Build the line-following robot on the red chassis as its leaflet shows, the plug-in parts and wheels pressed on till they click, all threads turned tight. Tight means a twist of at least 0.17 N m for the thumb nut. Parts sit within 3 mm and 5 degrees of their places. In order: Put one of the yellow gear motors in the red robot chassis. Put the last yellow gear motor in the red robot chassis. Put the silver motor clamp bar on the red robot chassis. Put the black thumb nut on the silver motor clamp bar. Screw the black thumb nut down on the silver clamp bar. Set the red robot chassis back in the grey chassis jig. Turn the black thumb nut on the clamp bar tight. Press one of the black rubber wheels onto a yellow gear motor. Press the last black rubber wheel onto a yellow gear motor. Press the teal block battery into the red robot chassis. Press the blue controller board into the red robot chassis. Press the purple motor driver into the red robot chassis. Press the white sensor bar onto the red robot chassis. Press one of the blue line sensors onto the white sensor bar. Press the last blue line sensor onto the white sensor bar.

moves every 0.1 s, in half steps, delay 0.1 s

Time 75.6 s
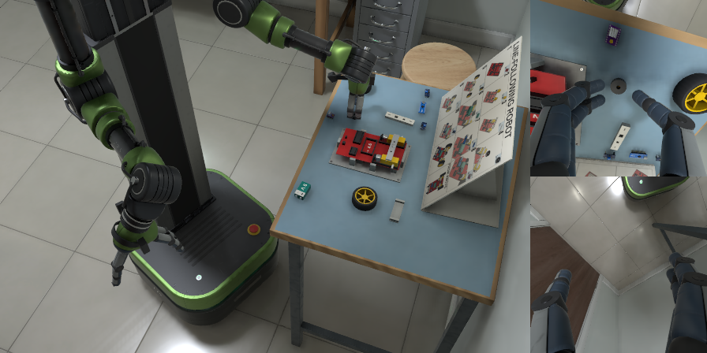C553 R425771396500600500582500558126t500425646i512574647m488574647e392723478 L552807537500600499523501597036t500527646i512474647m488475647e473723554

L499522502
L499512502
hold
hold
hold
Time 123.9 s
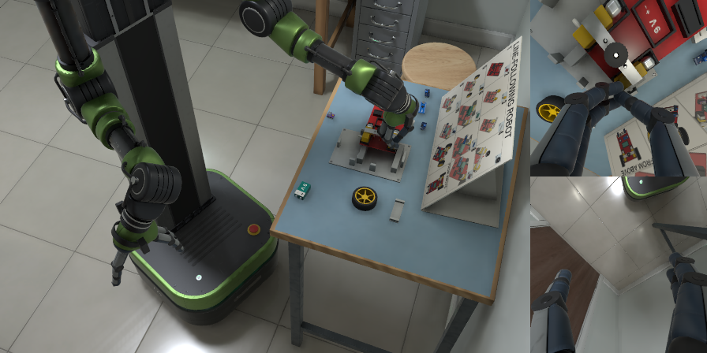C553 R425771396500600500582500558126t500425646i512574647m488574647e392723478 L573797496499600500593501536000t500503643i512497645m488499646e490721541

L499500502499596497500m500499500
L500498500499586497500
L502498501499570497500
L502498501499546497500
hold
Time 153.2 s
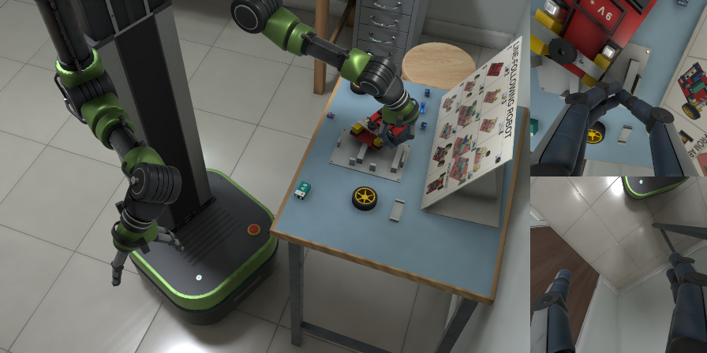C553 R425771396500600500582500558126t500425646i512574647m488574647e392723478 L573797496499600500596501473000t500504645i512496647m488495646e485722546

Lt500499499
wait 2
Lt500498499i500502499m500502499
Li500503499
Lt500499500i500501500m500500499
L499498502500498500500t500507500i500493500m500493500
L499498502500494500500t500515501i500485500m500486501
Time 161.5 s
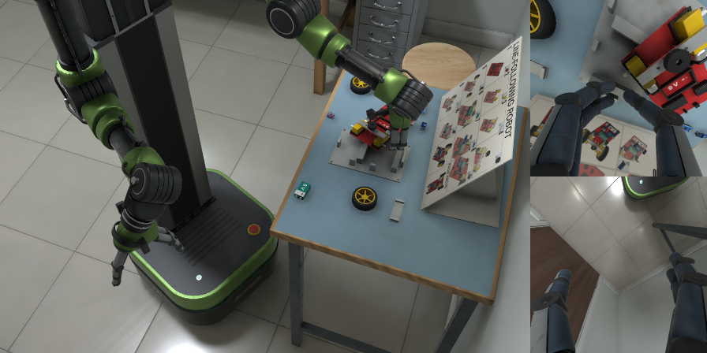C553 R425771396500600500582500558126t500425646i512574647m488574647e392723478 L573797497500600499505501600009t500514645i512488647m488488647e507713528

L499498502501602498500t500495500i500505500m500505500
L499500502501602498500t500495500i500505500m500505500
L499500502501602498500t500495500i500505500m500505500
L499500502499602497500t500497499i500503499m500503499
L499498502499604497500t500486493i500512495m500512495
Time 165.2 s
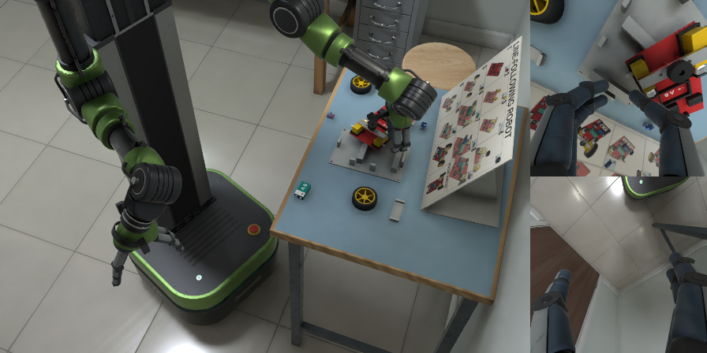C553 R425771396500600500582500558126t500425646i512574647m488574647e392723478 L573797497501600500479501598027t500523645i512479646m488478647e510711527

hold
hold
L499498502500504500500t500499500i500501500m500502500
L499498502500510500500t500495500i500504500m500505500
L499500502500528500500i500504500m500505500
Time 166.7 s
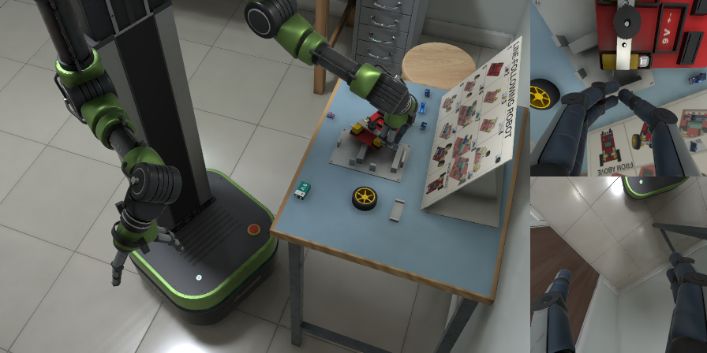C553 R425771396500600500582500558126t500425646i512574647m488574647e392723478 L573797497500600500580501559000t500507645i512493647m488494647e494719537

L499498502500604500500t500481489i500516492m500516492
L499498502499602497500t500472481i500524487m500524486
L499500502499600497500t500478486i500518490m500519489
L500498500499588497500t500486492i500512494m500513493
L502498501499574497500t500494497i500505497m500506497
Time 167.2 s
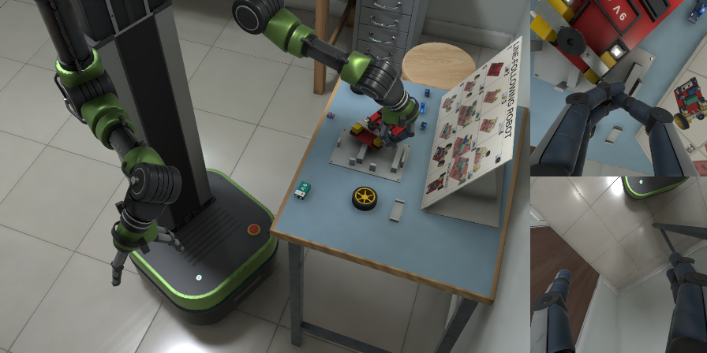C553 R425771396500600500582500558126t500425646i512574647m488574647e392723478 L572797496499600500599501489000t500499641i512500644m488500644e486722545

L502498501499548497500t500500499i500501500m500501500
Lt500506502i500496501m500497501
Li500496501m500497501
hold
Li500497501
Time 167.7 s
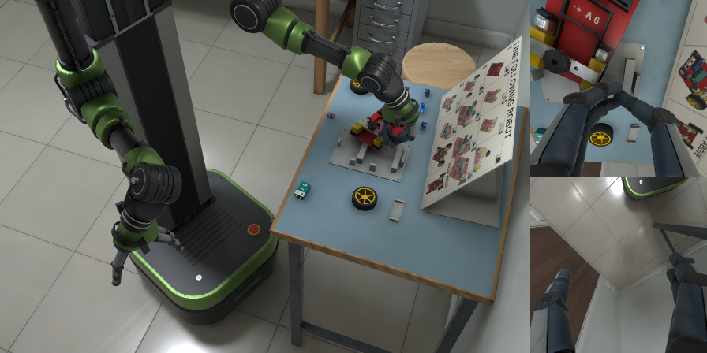C553 R425771396500600500582500558126t500425646i512574647m488574647e392723478 L573797496500600500593500463000t500502642i512496645m488497645e484722547

Lt500504502m500498501
Lt500506502i500496501m500496501
Lt500513503i500489502m500489502
L499498502500494500500t500519503i500483502m500482502
L499498502500484500500t500517501i500484501m500483501
L499498502500462500500i500490500
L497498501500434500500t500504500m500495500
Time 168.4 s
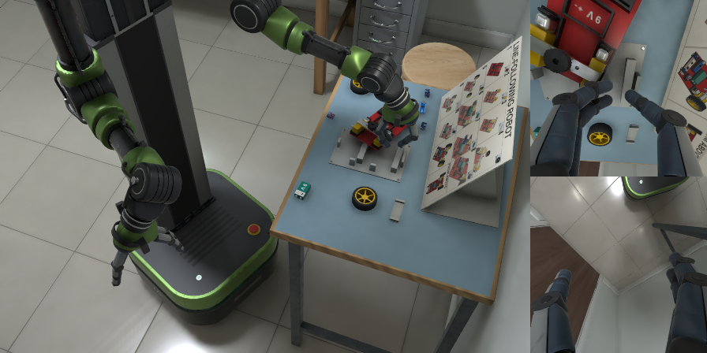C553 R425771396500600500582500558126t500425646i512574647m488574647e392723478 L573797496500600500594500466021t500520645i512482647m488482647e484722546

L497498501500406500500i500499500
L499498502500388500500
L502498501501376498500m500500499
L502496501501372498500
L502496501501370498500t500499501i500501500m500501500
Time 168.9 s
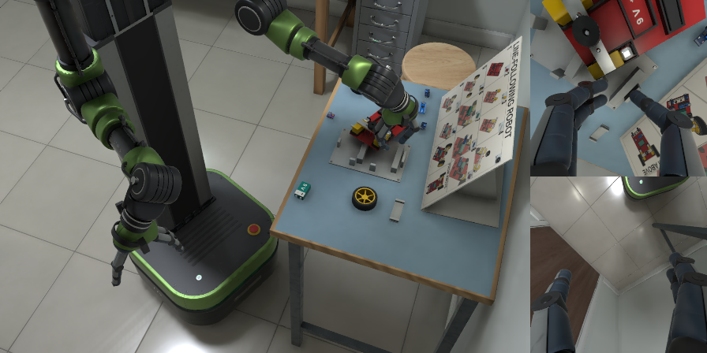C553 R425771396500600500582500558126t500425646i512574647m488574647e392723478 L572797497499600499596501529030t500524645i512477647m488477647e488721542

L499496502501368498500m500501500
L499496502500368500500t500499500
L499496502502368501500
L498496504501374503500
L496496503501390503500
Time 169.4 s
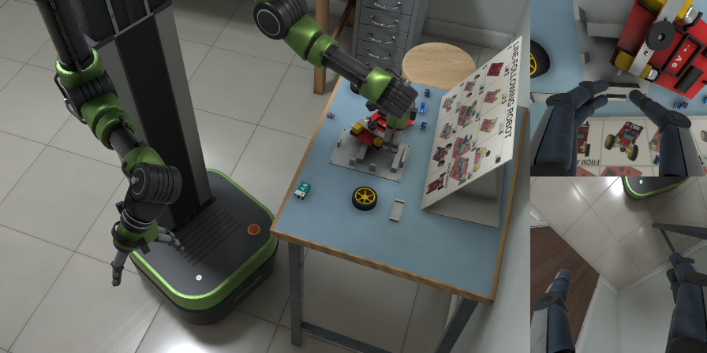C553 R425771396500600500582500558126t500425646i512574647m488574647e392723478 L573797497501600499532501595028t500523645i512478647m488478647e501716531

L496496503501414503500
L497496501501446503500
hold
hold
hold
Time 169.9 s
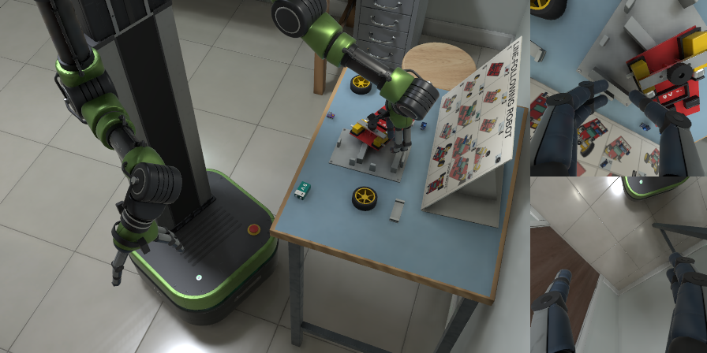C553 R425771396500600500582500558126t500425646i512574647m488574647e392723478 L573797497500600500476500597027t500523645i512478647m488478647e510711527

hold
L499498502500504500500t500499500i500502500m500502500
L499500502500510500500t500495500i500506500m500505500
L499500502500528500500m500505500
L499500502498548499500t500495500i500506500m500505500
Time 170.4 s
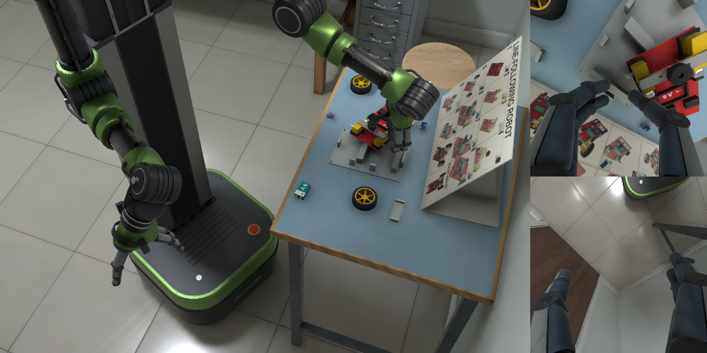C553 R425771396500600500582500558126t500425646i512574647m488574647e392723478 L573797497500600500478500598022t500520645i512481647m488481647e510711527

L497498501498572499500t500495500i500506500m500505500
L497498501500588500500t500495500i500506500m500505500
L499498502501598498500t500495500i500506500m500505500
L499500502501602498500t500495500i500506500m500506500
L499500502501602498500t500495500i500506500m500506500
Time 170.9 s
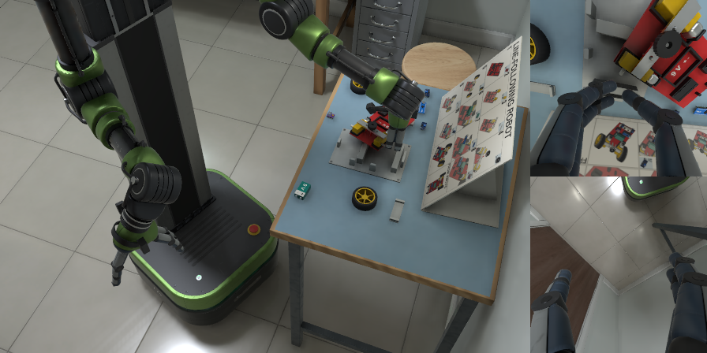C553 R425771396500600500582500558126t500425646i512574647m488574647e392723478 L573797497499600499533501594007t500513645i512490647m488488647e503715530

L499500502501602498500t500495500i500505499m500506499
L499498502499602497500t500495500m500505499
L499498502499604497500t500497499i500504499m500503499
L499498502499604497500t500487493i500512495m500511495
L499500502499602497500t500476485i500521489m500520490
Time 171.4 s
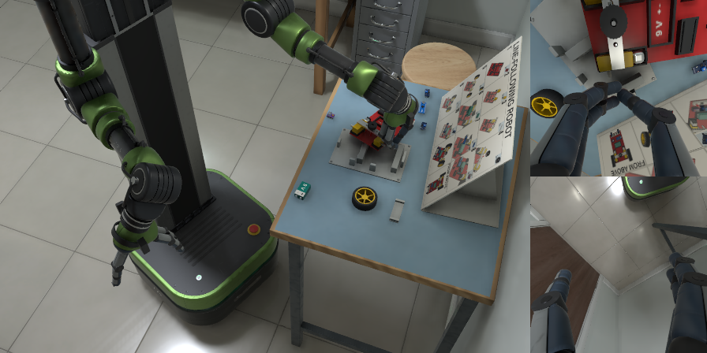C553 R425771396500600500582500558126t500425646i512574647m488574647e392723478 L573797497499600500589501546000t500506645i512496646m488495646e492720539

L499500502498602499500t500474482i500522487m500522488
L499500502498600499500t500481488i500516491m500515492
L500498500499590497500t500490494i500510495m500509496
L502498501499574497500t500497498i500504498m500503498
L502496501499548497500t500502501i500499500m500498500
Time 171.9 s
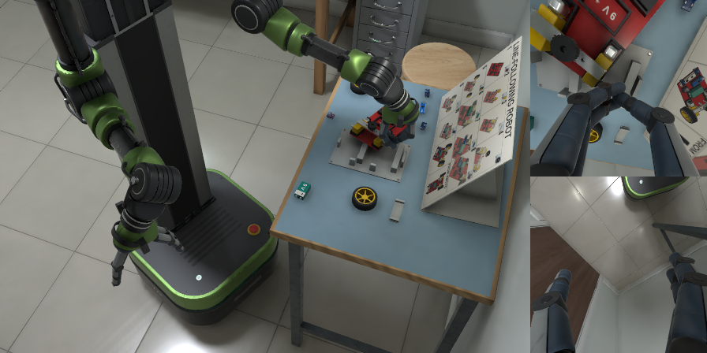C553 R425771396500600500582500558126t500425646i512574647m488574647e392723478 L573797496499600500598501478000t500501642i512500645m488500645e485722545

L501498503t500505502i500497501m500496501
Li500497501
hold
Lm500498501
Lt500503501
Lt500505501i500496501m500496501
L497498501500498500500t500512502i500489502m500489502
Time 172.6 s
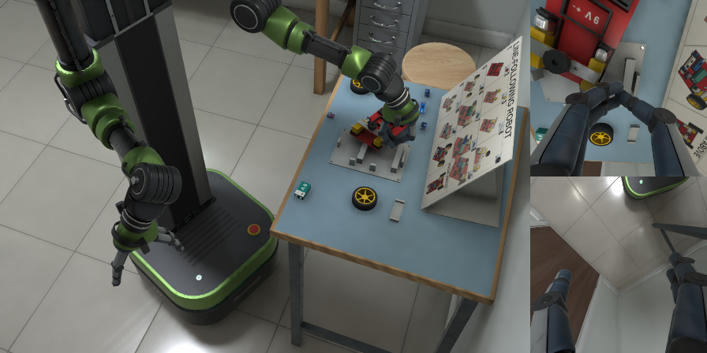C553 R425771396500600500582500558126t500425646i512574647m488574647e392723478 L573797496500600500593500463000t500504643i512498646m488497645e484722547

L497498501500494500500t500518502i500481502m500483502
L497498501500486500500t500516501i500482501m500484501
L499500502500464500500i500488500
L499500502500432500500
L499498502500406500500t500501501i500499500m500498500
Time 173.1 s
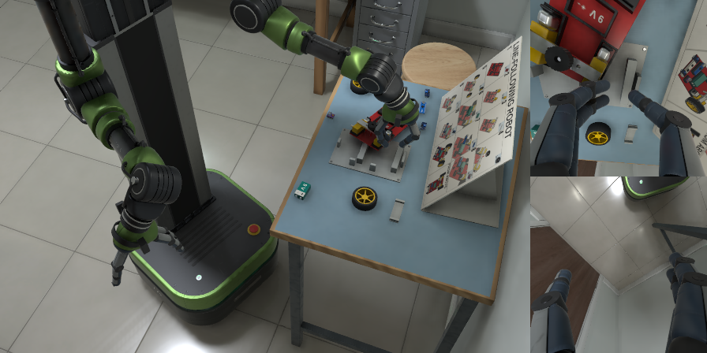C553 R425771396500600500582500558126t500425646i512574647m488574647e392723478 L573797497500600500596500471027t500523645i512479647m488479647e484722546

L499498502500386500500
L502496501501376498500
L502496501501370498500t500499500m500501500
L502496501501370498500i500501499
L499496502503370499500t500499500
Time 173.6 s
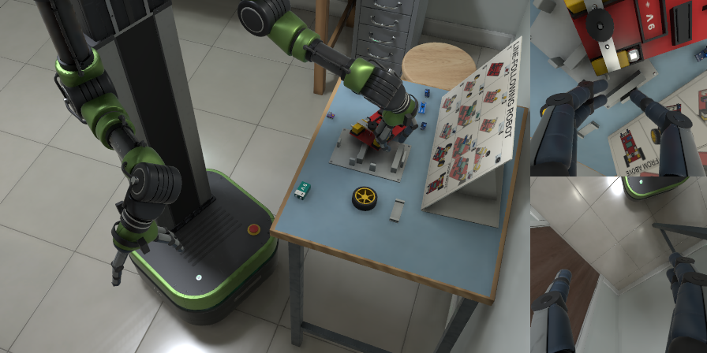C553 R425771396500600500582500558126t500425646i512574647m488574647e392723478 L573797497499600499588501547030t500524646i512478647m488477647e491720540

L499496502502370501500t500499500
L499496502502368501500
L497496501501374503500
L496496503501390503500
L496496503501412503500
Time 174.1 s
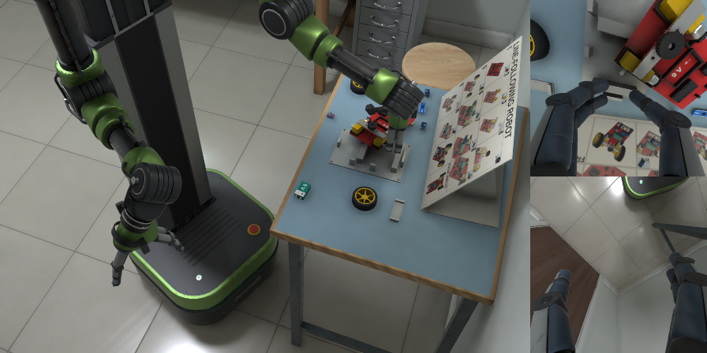C553 R425771396500600500582500558126t500425646i512574647m488574647e392723478 L573797497501600499515501599028t500523645i512479646m488478647e504714530

L498496504501446503500
hold
L497498501
L497498501500498500500
hold
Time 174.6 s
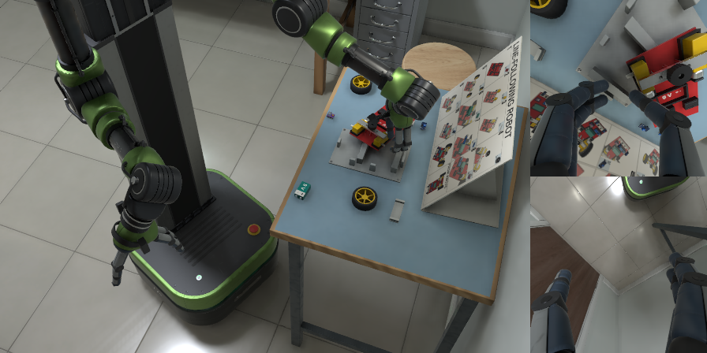C553 R425771396500600500582500558126t500425646i512574647m488574647e392723478 L573797497500600500475500597028t500523645i512479646m488478647e511710527

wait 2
R499492502e501494498 L499492502e503492499
R499480502e501482498 L499480502e503480499
R499470502e501470498 L499470502e504468497
R497470501e501468498 L497468501e504466497
R497480501
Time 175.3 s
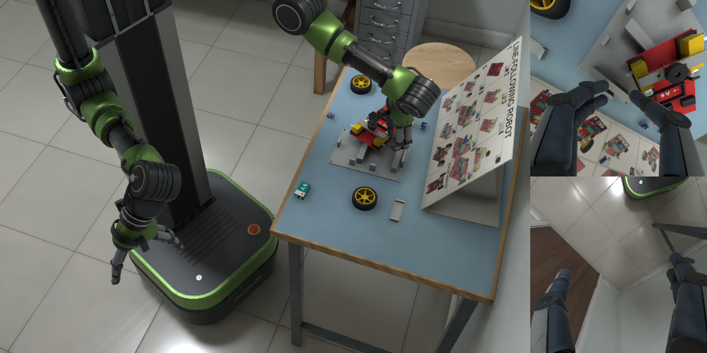C553 R425768396500600500582500558126t500425646i512574647m488574647e392721478 L573794497500600500475500597028t500523645i512479646m488478647e511708527

hold
hold
hold
L497496505498496499500t500508500i500491500m500492499
L495494509496494500500t500517500i500483500m500483499
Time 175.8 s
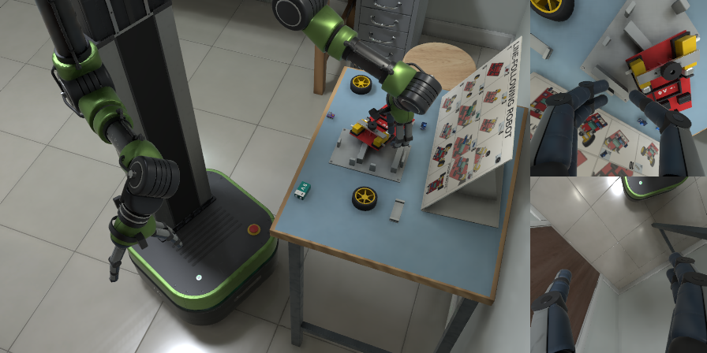C553 R425766396500600500582500558126t500425646i512574647m488574647e392718478 L572792497500600500475500597028t500523645i512478646m488478647e511706527

L491494513496490500500t500524500i500476500m500476500
L490492515494488499500t500526500i500474500m500473500
L488492519494486499500t500527500i500472500m500473500
L488492519494484499500t500522500i500477500m500478500
L487492520492482498500t500514499m500486499
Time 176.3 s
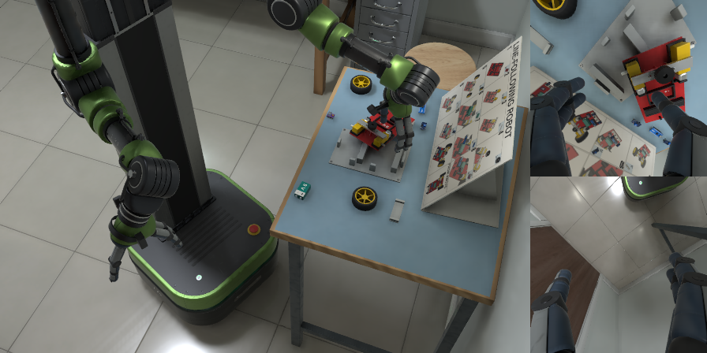C553 R425766396500600500582500558126t500425646i512574647m488574647e392718478 L571790499501600496468504595099t500559646i512443647m488443647e508708530

L486492522491482500500
L485494524491480500500
L484494526491480500500m500499500
L483496525489478499500
L484496526490478497500
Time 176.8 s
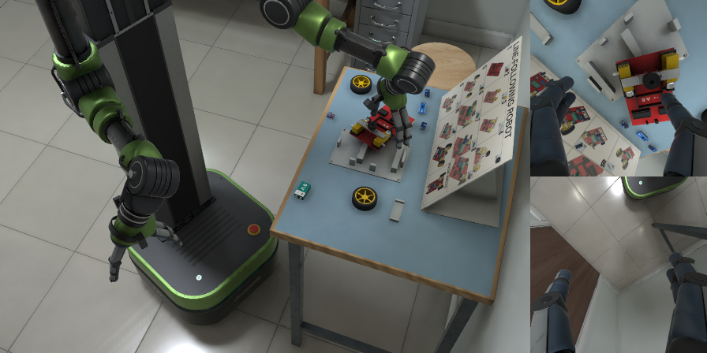C553 R425766396500600500582500558126t500425646i512574647m488574647e392718478 L568789504502600490455510589118t500568645i512433647m488433647e503711535

L483498525489478499500
L484500526491478500500
L483502525491478500500
L484504523491480500500
L485504524492480498500
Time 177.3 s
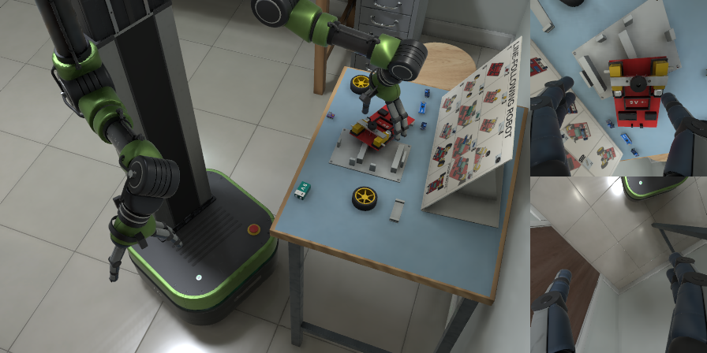C553 R425766396500600500582500558126t500425646i512574647m488574647e392718478 L565790509505599484441516579118t500568645i512433647m488433647e497714541

L486504522492482498500
L487504520492484498500
L488504519492486498500
L490504515494488499500
L491504513496490500500
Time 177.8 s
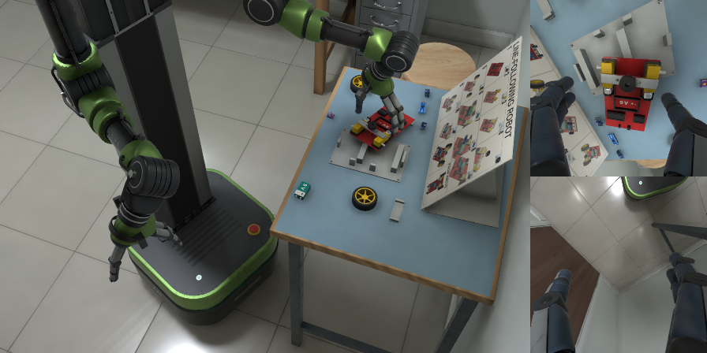C553 R425766396500600500582500558126t500425646i512574647m488574647e392718478 L563791512509597479433521571118t500568645i512433647m488433647e492716545

L493502510496492500500
L495502506
hold
L498500504500498500500
hold
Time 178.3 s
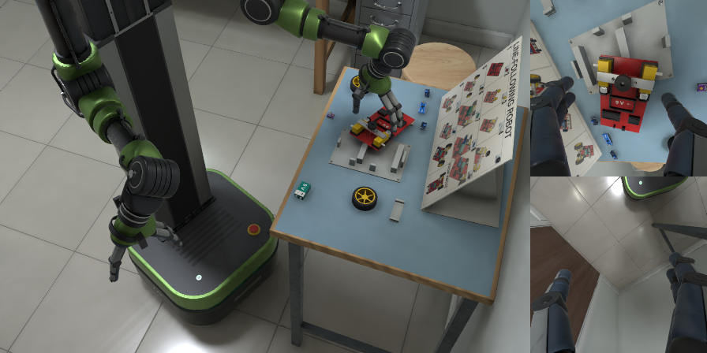C553 R425766396500600500582500558126t500425646i512574647m488574647e392718478 L562791514510597477429523567118t500568645i512433647m488433647e490716547

hold
hold
L498504499502500501500
L498512499504500505500
L499522497509502509500
L497532496510502512500
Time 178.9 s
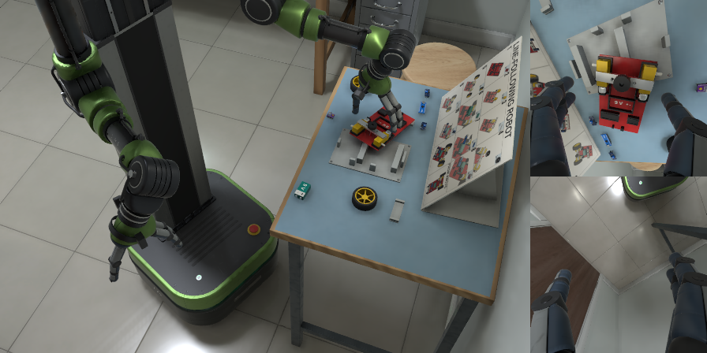C553 R425766396500600500582500558126t500425646i512574647m488574647e392718478 L562792514509597478429521567118t500568645i512433647m488433647e491716546

L497538496511502513500
L497542496512502511500
L498540495511502510500
L497534496507500508500
L496526498506500505500
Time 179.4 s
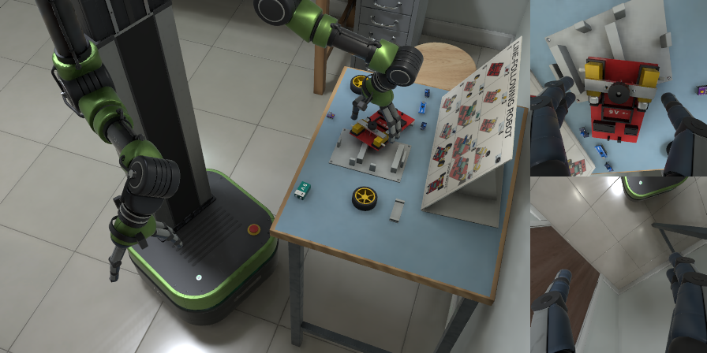C553 R425766396500600500582500558126t500425646i512574647m488574647e392718478 L561800513500599486428510569118t500568645i512433647m488433647e500713542

L498518499
L497510501
hold
hold
hold
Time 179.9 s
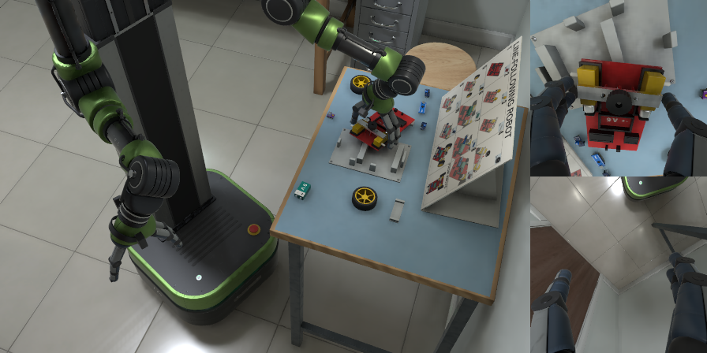C553 R425766396500600500582500558126t500425646i512574647m488574647e392718478 L561804513498599489428506569118t500568645i512433647m488433647e504712540

Lt500494500i500504499m500505500
hold
Lt500495500i500504500m500505500
Lt500495500i500505500m500504500
Lt500495500i500506500m500505500
Lt500495500m500505500
Lt500495500i500505500m500505500
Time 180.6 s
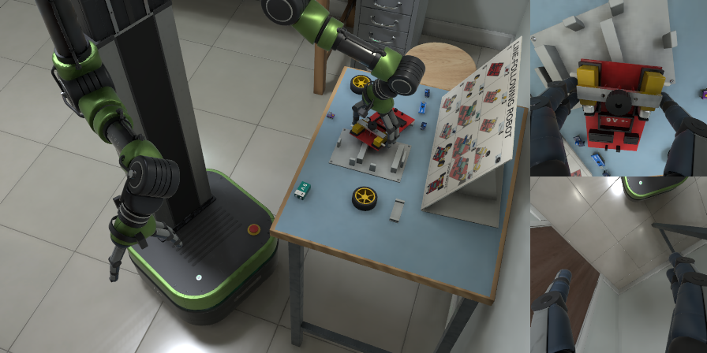C553 R425766396500600500582500558126t500425646i512574647m488574647e392718478 L561804513498599489428506569102t500560645i512441647m488440647e504712540

Lt500494500i500506500m500505500
Lt500499500i500501500m500501500
Lt500486501i500510501m500510501
Lt500472500i500521501m500520501
Lt500462496i500529499m500529499
hold
Lt500463496i500531499m500530499
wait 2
L498494499
L498492499501500498500
L497488501500500496500
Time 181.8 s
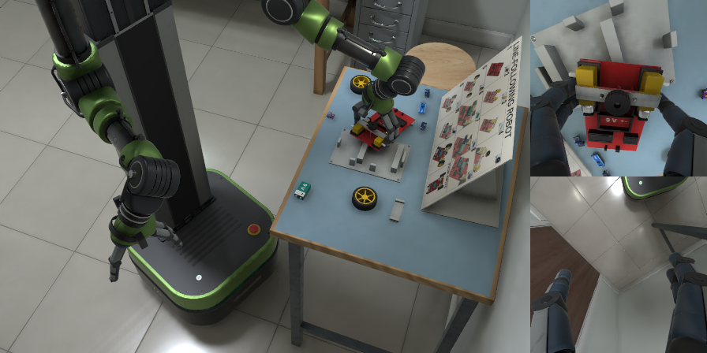C553 R425766396500600500582500558126t500425646i512574647m488574647e392718478 L561804513498599489428506569093t500554645i512444646m488444647e504712540

L497484501501500494500
L497478501500500491500
L497476501500498491500
L496478503500498491500
L499482502
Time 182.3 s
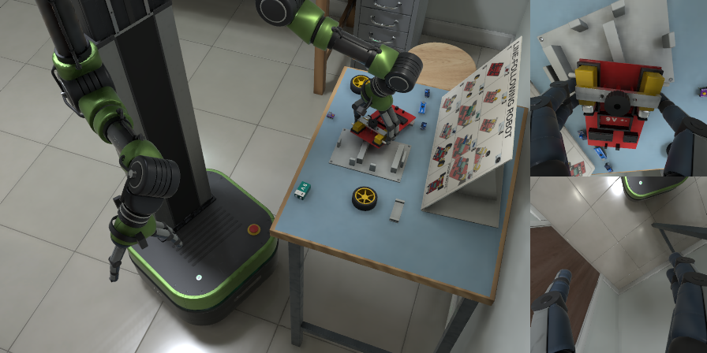C553 R425766396500600500582500558126t500425646i512574647m488574647e392718478 L561801513502599489428509569093t500554645i512444646m488444647e499713541

L497490501500500496500
hold
L499496502501500498500
hold
hold
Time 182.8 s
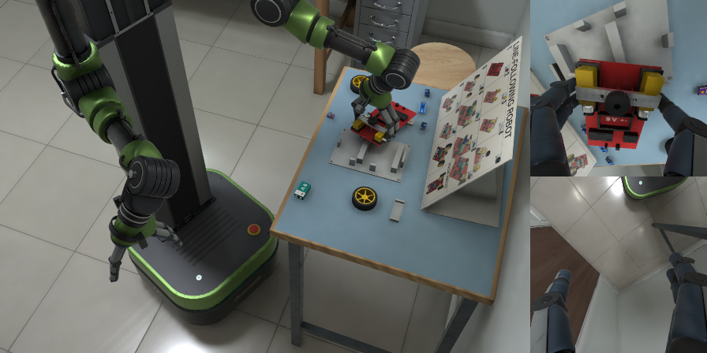C553 R425766396500600500582500558126t500425646i512574647m488574647e392718478 L561799513505599490428511569093t500554645i512444646m488444647e497714542

hold
L498498499500494500500
L500496496500486500500
L502496492500476500500
L505496491500468500500
L505496491500460500500
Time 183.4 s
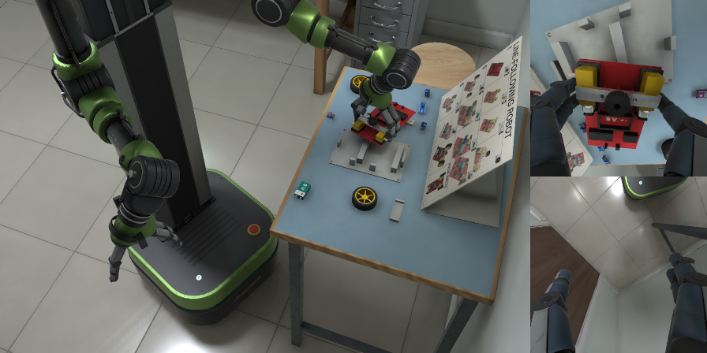C553 R425766396500600500582500558126t500425646i512574647m488574647e392718478 L561799512506599490424511564093t500554645i512444646m488444647e498714542

L504496488500456500500
L504496488500454500500
L505496487500454500500
L505494487500452500500
L505494487500452500500
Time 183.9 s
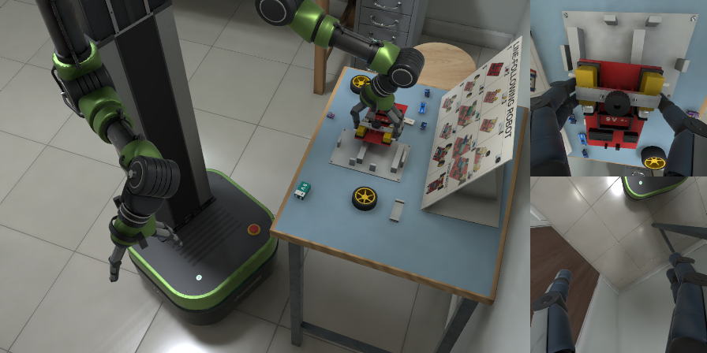C553 R425766396500600500582500558126t500425646i512574647m488574647e392718478 L563799510508599493408511538093t500554645i512444646m488444647e500713541

L505496487500452500500
L505498487500452500500
L506498488499452502500
L505498487501454503500
L506498488501454503500
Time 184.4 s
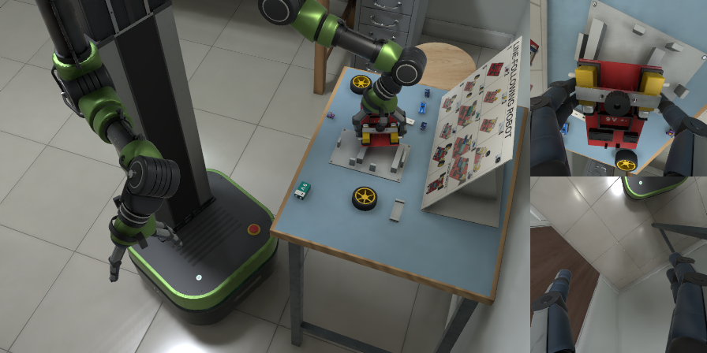C553 R425766396500600500582500558126t500425646i512574647m488574647e392718478 L564799507510599496401510504093t500554645i512444646m488444647e502713541

L505500487501454503500
L506500488501452503500
L506500488503452504500
L506500488502452505500
L505500487502454505500
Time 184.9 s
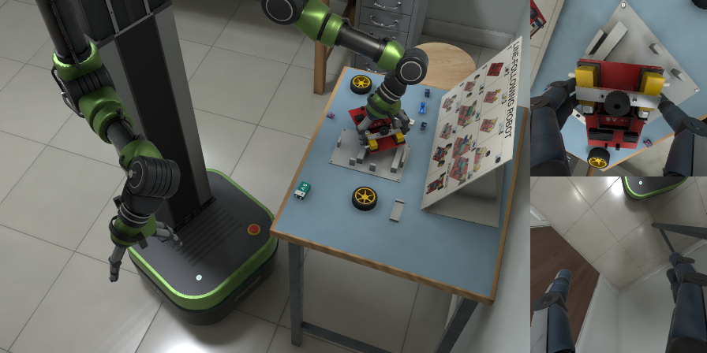C553 R425766396500600500582500558126t500425646i512574647m488574647e392718478 L566799504508600501405508470093t500554645i512444646m488444647e504712541

L505502487502454505500
L505502487500454504500
L506502488500452504500
L506502488500452504500
L506504488500452504500
